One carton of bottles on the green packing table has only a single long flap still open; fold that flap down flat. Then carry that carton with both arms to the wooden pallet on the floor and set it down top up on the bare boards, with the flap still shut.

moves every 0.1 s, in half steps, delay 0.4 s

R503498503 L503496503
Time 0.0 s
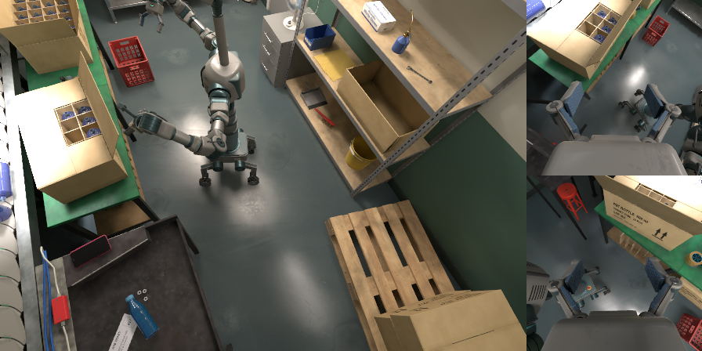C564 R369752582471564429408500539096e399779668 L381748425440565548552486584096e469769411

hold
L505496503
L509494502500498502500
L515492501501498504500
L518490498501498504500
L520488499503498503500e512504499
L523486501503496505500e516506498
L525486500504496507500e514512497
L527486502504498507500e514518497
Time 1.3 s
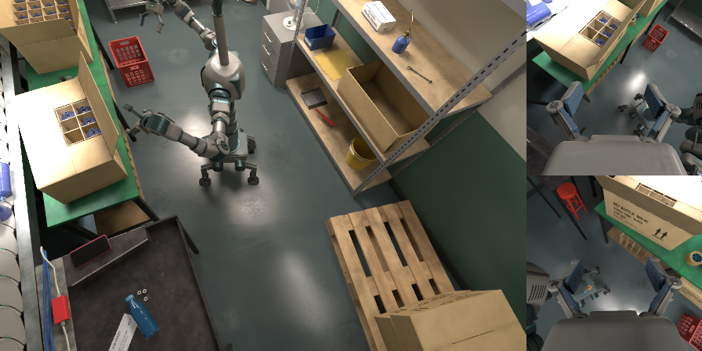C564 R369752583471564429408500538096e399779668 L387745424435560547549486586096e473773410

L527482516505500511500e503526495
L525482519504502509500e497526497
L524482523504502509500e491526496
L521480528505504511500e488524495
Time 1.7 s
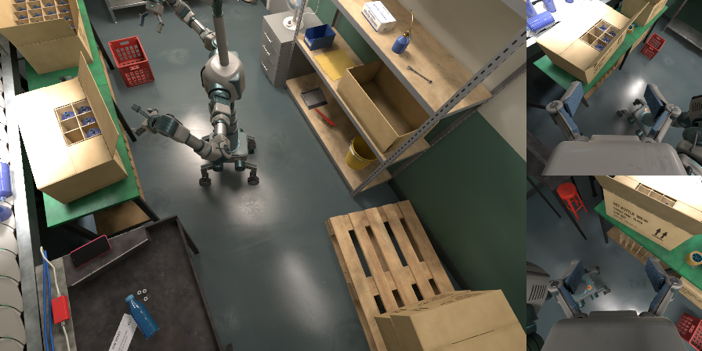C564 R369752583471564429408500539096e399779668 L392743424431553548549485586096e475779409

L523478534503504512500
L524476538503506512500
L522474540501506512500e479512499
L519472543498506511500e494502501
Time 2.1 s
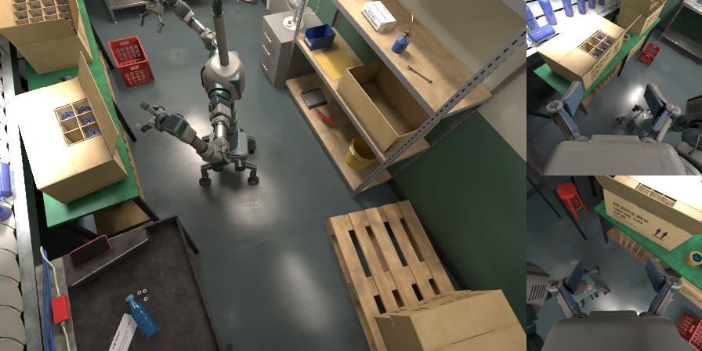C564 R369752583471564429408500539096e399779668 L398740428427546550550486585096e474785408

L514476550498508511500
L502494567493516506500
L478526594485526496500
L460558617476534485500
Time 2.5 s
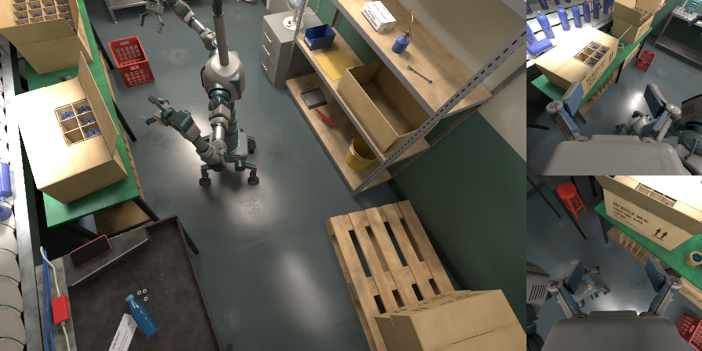C564 R369752583471564429408500539096e399779668 L402735435425538554554489583096e470789408

L460576625473538482500
L470580623473538482500
L482578611473536484500
L495572598474534486500
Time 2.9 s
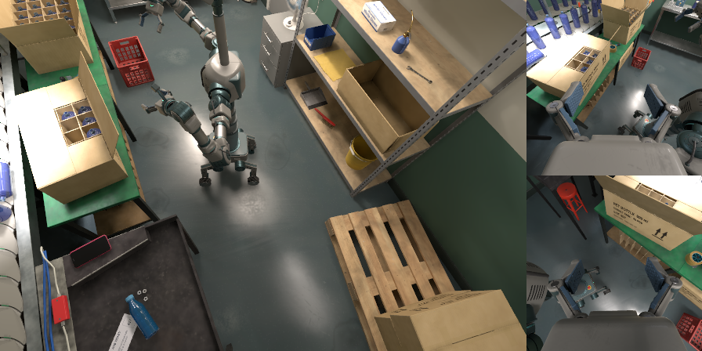C564 R369752582471564429408500539096e400779669 L401735450431540560564496577096e477782409

L506564583476532487500
L511554569479528491500
L511546555482522492500
L512536542486518493500
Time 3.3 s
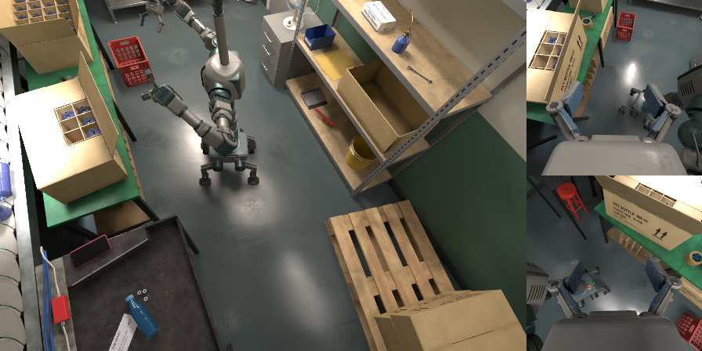C564 R369752583471564429408500539096e400779669 L393752476455562564582500557096e481761415

L511524530491514496500
L509514518493508498500
L506506507
hold
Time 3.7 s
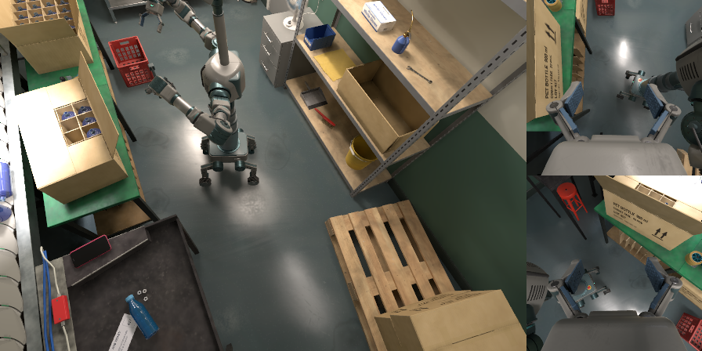C564 R369752583471564429408500539096e400779669 L394765491474575560592501539096e475749420

hold
hold
hold
L502496501
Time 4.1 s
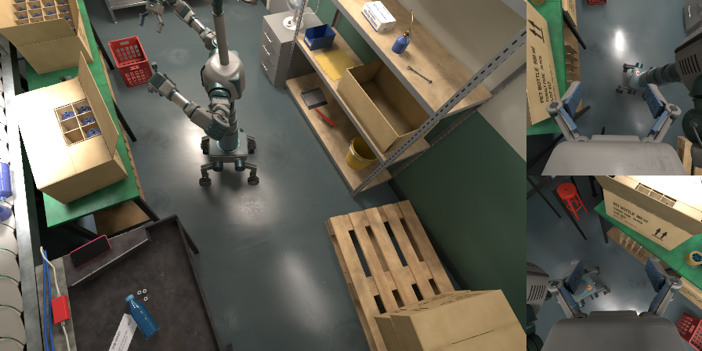C564 R369752583471564429408500539096e400779669 L396770496479579557595501533096e473745422

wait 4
L504496499
L506496499
L504496499
hold
hold
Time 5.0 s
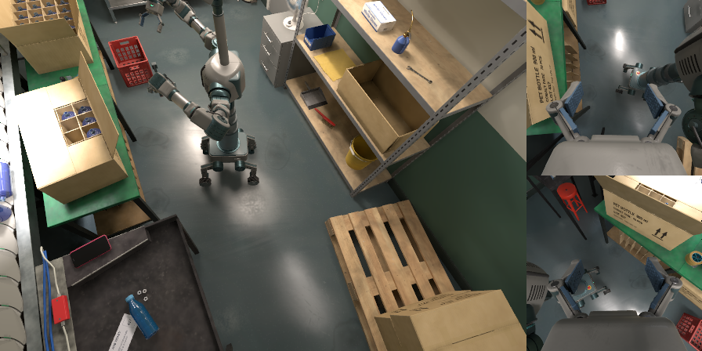C564 R369752583471564429408500539096e400779669 L396770496479579557594501533096e473745422

hold
B505497505
B514493513
B524488522
R491502506 B534484530
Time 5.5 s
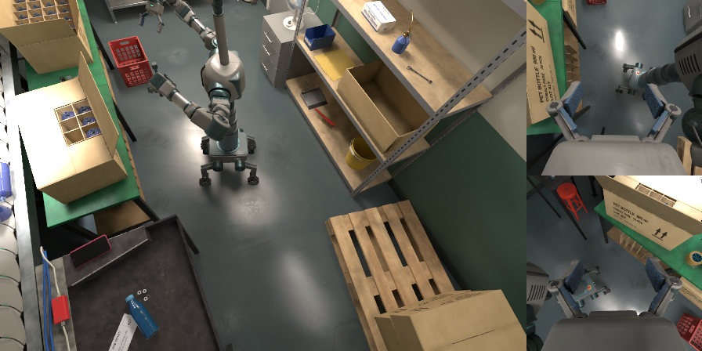C564 R369752583471564429408500539096e400779669 L396769495479579557594501533096e473746422

B542480538
B549477544
B554475548
B558474552
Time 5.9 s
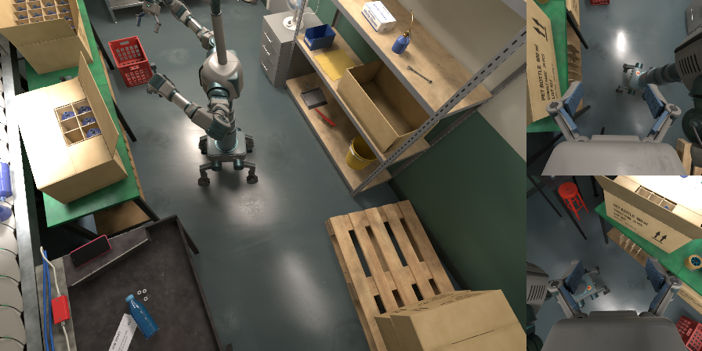C564 R363751580473564428406500535096e390779668 L393769494477579557593501536096e472745425

B560474554
B560474554
B558475552
B554476548
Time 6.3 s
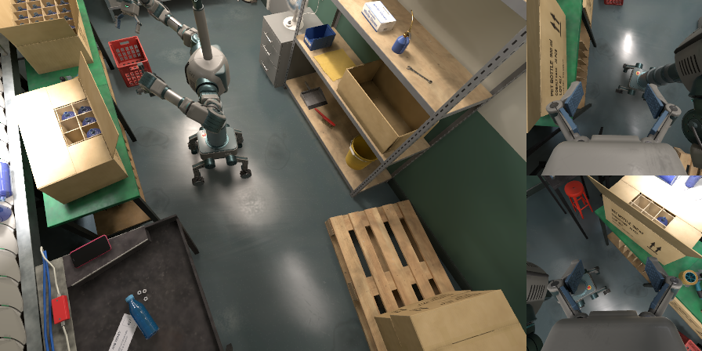C564 R338752575483564425403500523096e354779664 L379769493470579553588501548096e467745434

B549478543
B542480538
B533484531
B524489522
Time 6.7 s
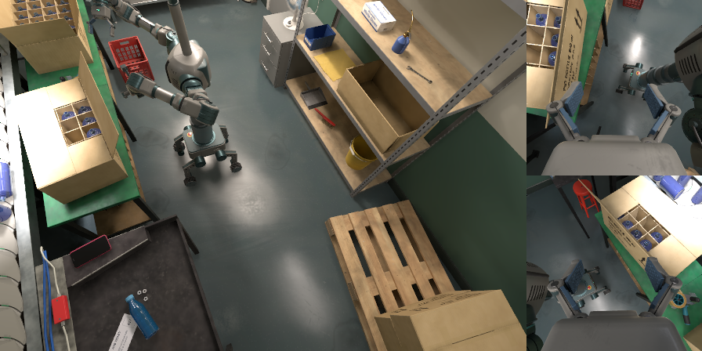C564 R308752561495564423400500507096e310779652 L362769487462579548579501562096e459746442

B514493513
hold
hold
hold
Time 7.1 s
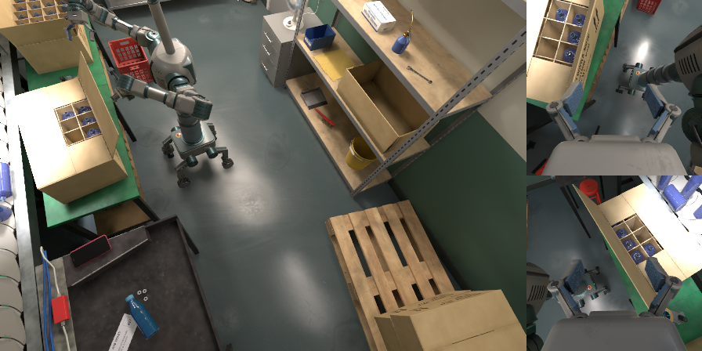C564 R288752548504564423400501495096e280778638 L351769481457579543571501570096e453746448

hold
hold
hold
hold
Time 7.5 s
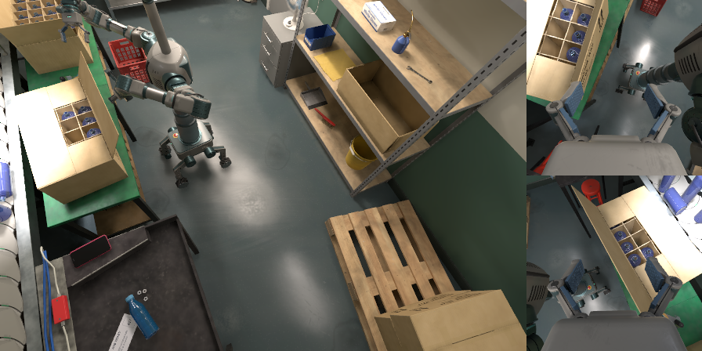C564 R286752546506564424400500492096e274778635 L349769480456579542569501572096e452746449

hold
hold
hold
R507512504502498500500 L507508496
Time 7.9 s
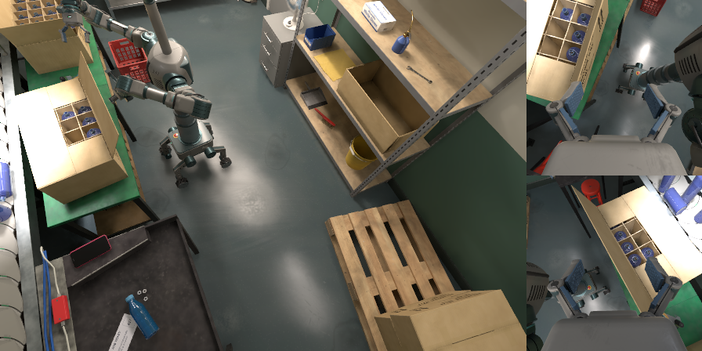C564 R286752545506564424400500492096e274779636 L349769480456579542569501572096e451746450

R515528511504496501500 L517520492500498502500
R527550518507492502500 L527536483503496503500
R536568522509490502500 L537550475503496503500
R539580524511490502500 L542562471505496503500
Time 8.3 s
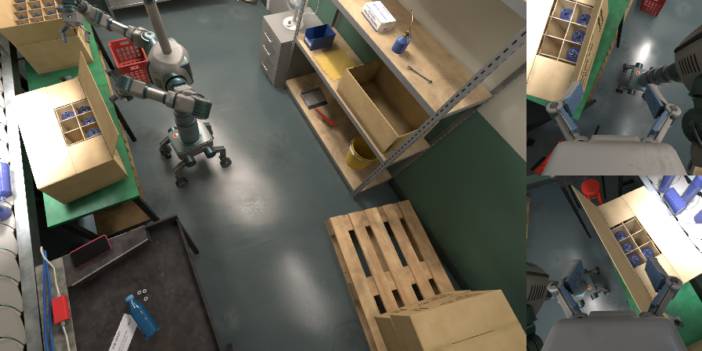C564 R286752545506564424400500493096e274779636 L350769480456579542569501572096e451746450

R537580524513488503500 L544564471505496505500
R531562519511490502500 L534550477e473676441
R524542513508494500500 L523534486e424680442
R515534513506494501500 L518530488500498500500e418654466
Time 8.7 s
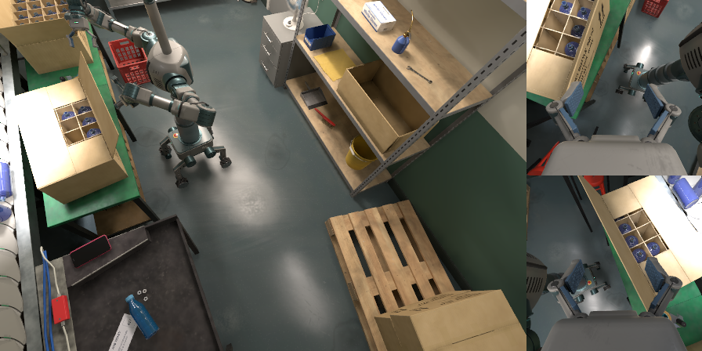C564 R291763549509568427401500487096e275784641 L355777476453577542568501574096e457758445

R513534513504494501500 L518528488e451606491
R518540516504494501500 L523532486500498500500e471586507
R530556522509492502500 L533542482500496502500e480598521
R532566523511490502500 L536550477502494501500e500594533
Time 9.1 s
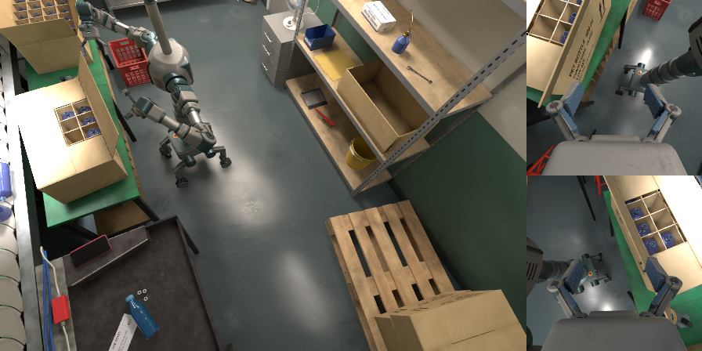C564 R298777552512573433402499481096e277790647 L362788470450574544566500575096e451797432

R525552519508492500500 L528542481e520558530
R515532513504496501500 L520524489500498500500e526522521
R508514508502498501500 L511508495
hold
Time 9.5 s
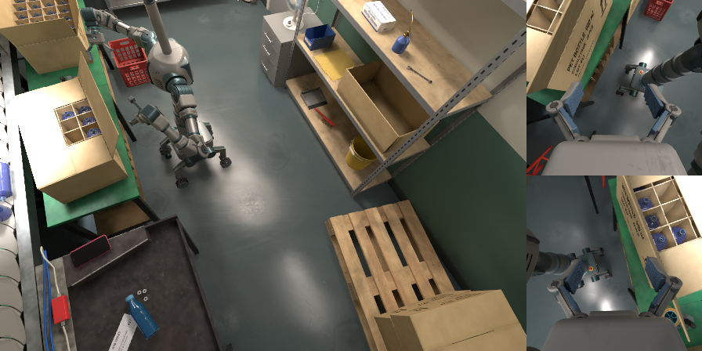C564 R302787555515576437403499476096e280793652 L366797467447573544564501576096e441821434

hold
L500498502
hold
hold
